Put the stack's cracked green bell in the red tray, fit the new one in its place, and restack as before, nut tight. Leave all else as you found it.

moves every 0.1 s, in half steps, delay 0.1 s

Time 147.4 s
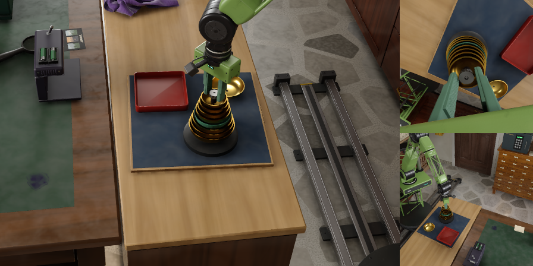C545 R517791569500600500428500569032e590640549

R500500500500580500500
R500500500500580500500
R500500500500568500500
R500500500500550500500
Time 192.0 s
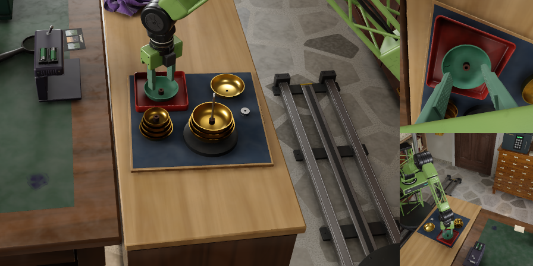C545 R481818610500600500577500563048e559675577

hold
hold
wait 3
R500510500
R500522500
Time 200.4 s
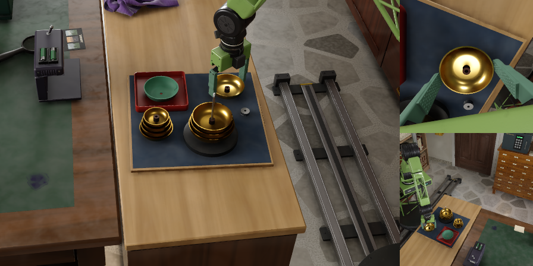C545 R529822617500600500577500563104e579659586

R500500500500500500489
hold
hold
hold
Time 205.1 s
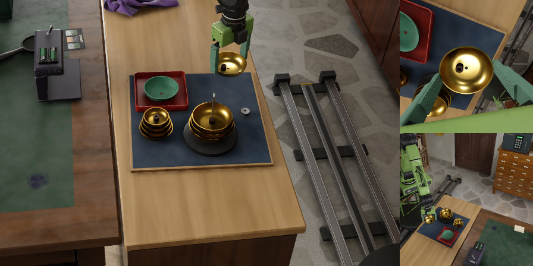C545 R529800614500600500577500563099e592645576

R504584515
R502570507
R501554502
R502538500
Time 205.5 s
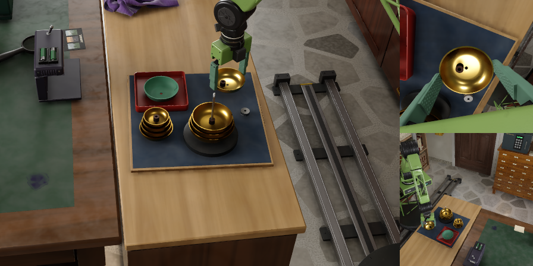C545 R529818617500600500577500563099e583656584

R500524500
R500512500
hold
hold
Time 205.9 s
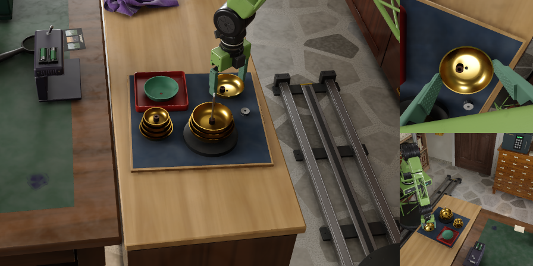C545 R530822617500600500577500563099e579659586

hold
R500500500500500500510
hold
hold
hold
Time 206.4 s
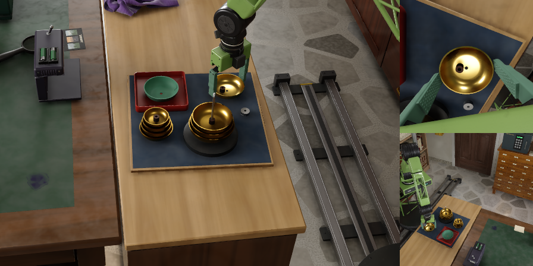C545 R530822617500600500577500563104e579659586

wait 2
R500486500
R498472500500500500466
R494476499
R486494497500500500460
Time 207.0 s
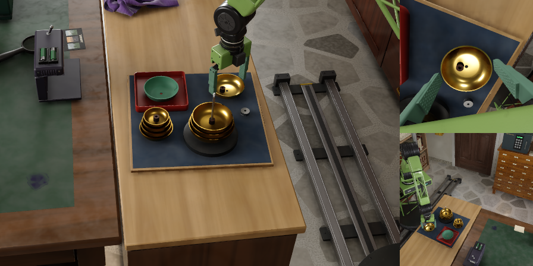C545 R529819617500600500577500563104e581657585

R484502498500500500460
R486500499500500500469
R492500500
hold
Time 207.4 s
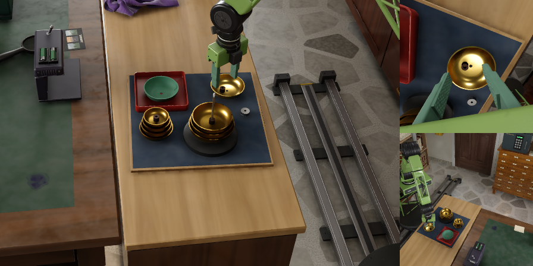C545 R527818616500600500577500563053e580658584

R500500500
R500500500500500500472
hold
hold
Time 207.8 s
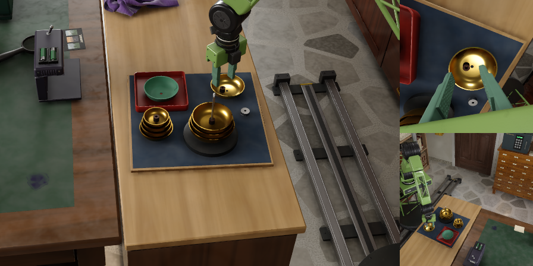C545 R526818616500600500577500563043e580658584

hold
hold
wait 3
R500510500
R500522500
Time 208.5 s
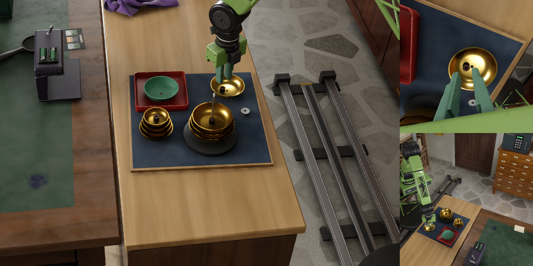C545 R526818616500600500577500563022e580658584

R498532500
R498534500
R500532500
R500526500
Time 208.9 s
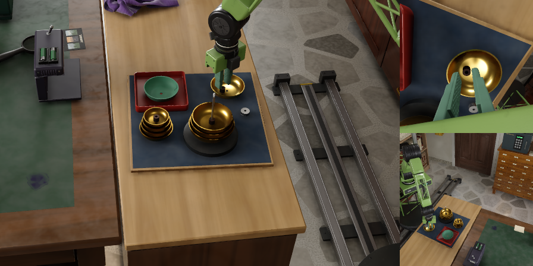C545 R526824616500600500577500563022e577662586

R500512500
hold
hold
hold
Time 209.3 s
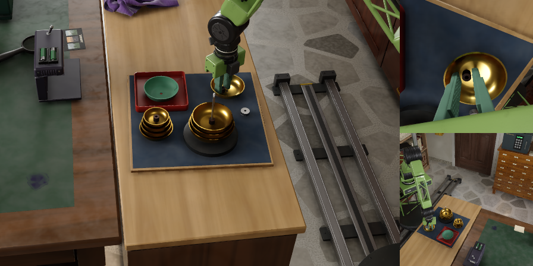C545 R526828616500600500577500563022e575664587

R500500500500500500489
hold
hold
hold
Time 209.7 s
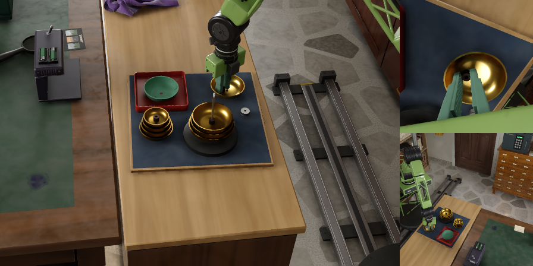C545 R526828616500600500577500563015e575664587

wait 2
R508496502
R514492501
R516498502
R514506501
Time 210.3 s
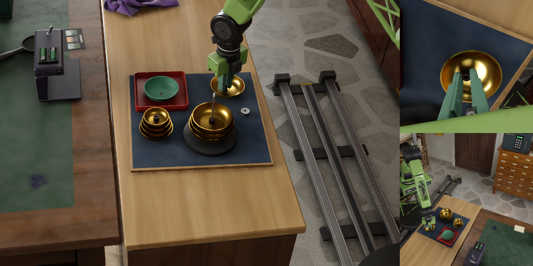C545 R528827616500600500578500563015e576663588

hold
R502502500
hold
hold
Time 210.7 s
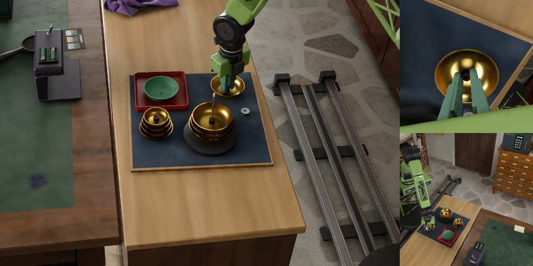C545 R529828617500600500577500563015e576663588

R500500500500500500510
R500500500500500500509
hold
hold
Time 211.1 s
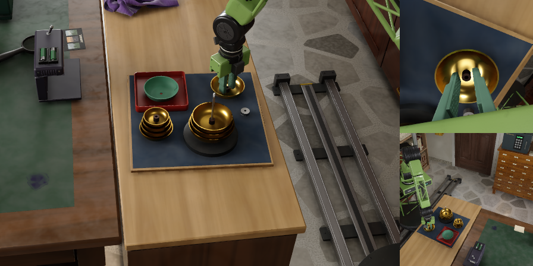C545 R529828617500600500577500563024e576663588

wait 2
R500482500
R500464500
R502454500
R500460500500500500540
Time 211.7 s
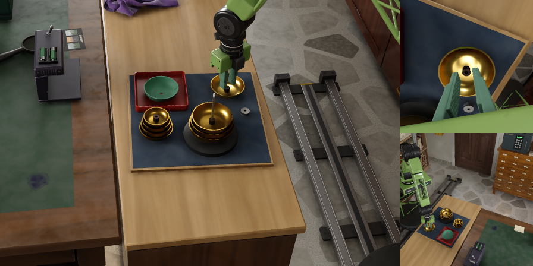C545 R529823617500600500577500563024e578660587

R500476500500500500540
R500492500500500500540
R500502500498500500540
R500500500500500500540
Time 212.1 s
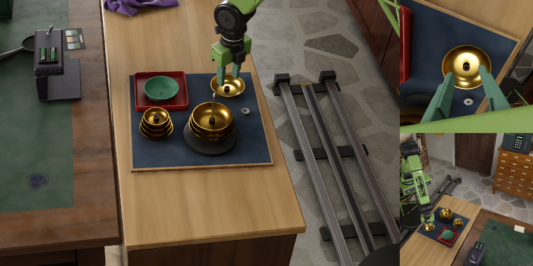C545 R529818617500600500577500563053e582657585

R500500500500500500540
R500500500500500500530
hold
hold
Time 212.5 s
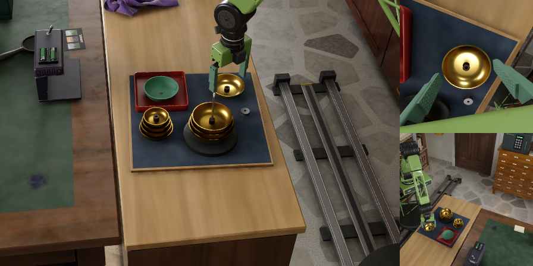C545 R529818617500600500577500563104e582657585

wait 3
R500506500
R500510500
R500516500
R500518500
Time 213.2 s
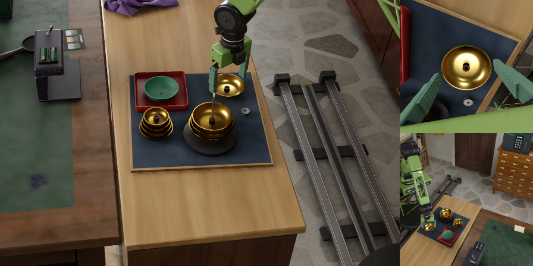C545 R529819617500600500577500563104e581657586

R500514500
hold
hold
hold
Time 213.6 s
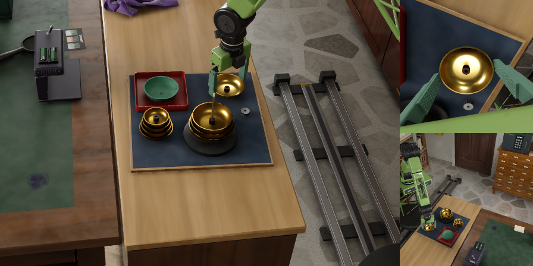C545 R529822617500600500577500563104e580659586

R500500500500500498489
hold
R500500500500500500500
hold
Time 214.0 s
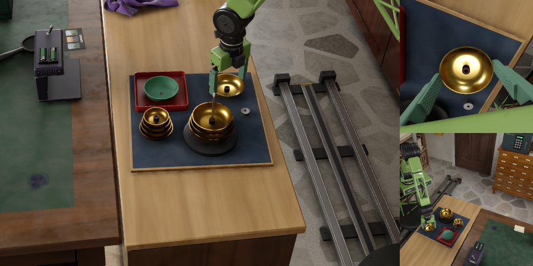C545 R529822617501600500578499563099e579659586

hold
hold
R500492500
R500484500
R500472500
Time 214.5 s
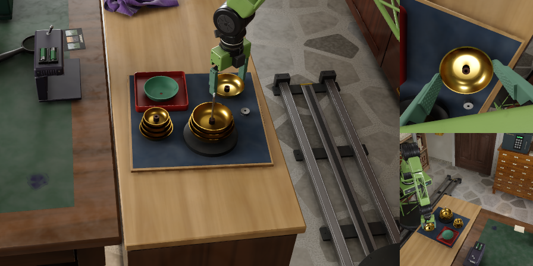C545 R529821617500600500578500563099e580659586

R500460500
R499442498
R498426493
R495412486
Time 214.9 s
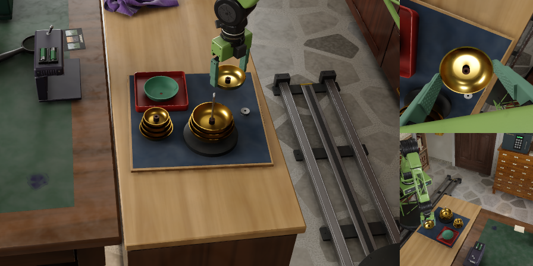C545 R529811616500600500578500563099e585654583

R493406478
R491408463
R487416452
R482426438
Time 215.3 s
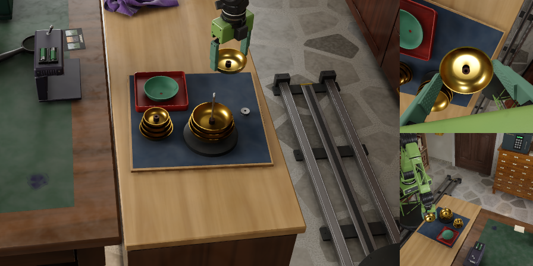C545 R528791610500600500578500563099e594643574

R479438427
R477452416
R476464412
R475476407
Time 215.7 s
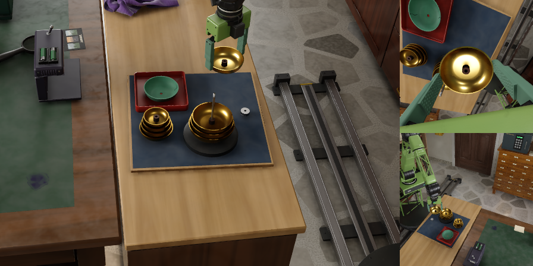C545 R523779593500600500578499563099e600636561

R475486407
R477496416
R480502429
R487508452
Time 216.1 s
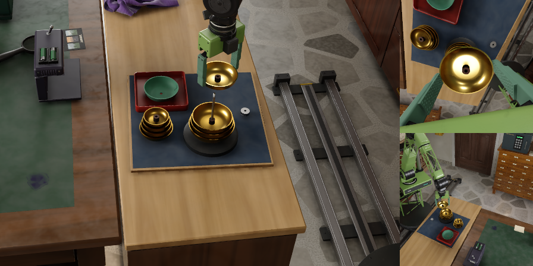C545 R518777574500600500578499563099e599634551

R493514471
hold
R499502498
hold
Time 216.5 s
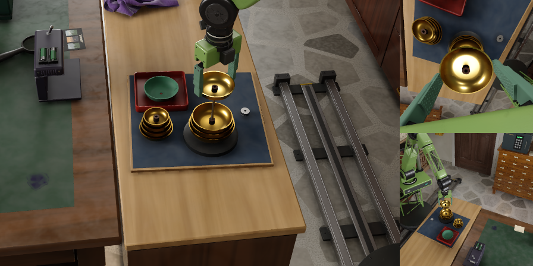C545 R517779569500600500578500563099e597635547

hold
R500500500
R500504500
R500508500
R500510500
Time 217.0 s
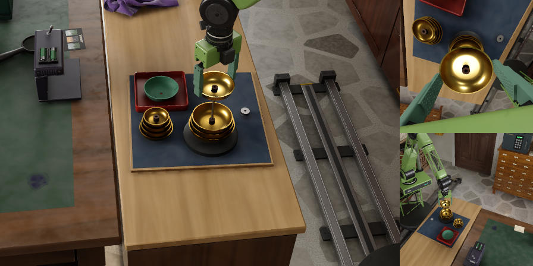C545 R517779569500600500578500563099e597635547

R500508500
R500508500
R500506500
R500504500
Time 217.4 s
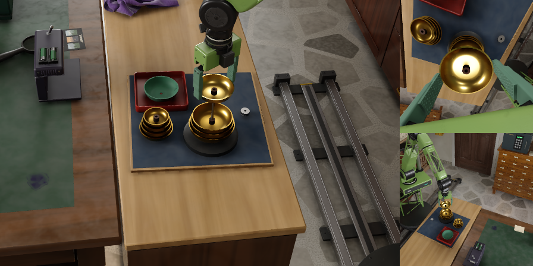C545 R517782569500600500578500563099e595636548

R500502500
R500502500
R500502500
R502502500
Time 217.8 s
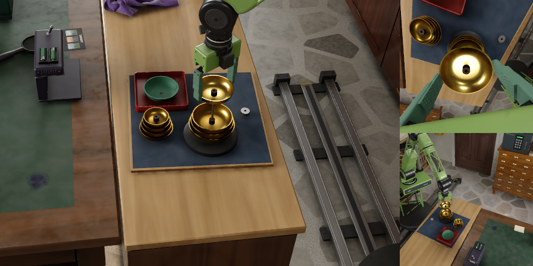C545 R517783569500600500578500563099e595637548

R502504500
R500506500
R498506500
R500506500
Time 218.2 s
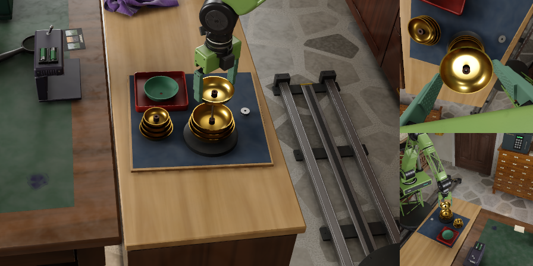C545 R517784569500600500578500563099e594637548

R500506500
R500504500
hold
hold
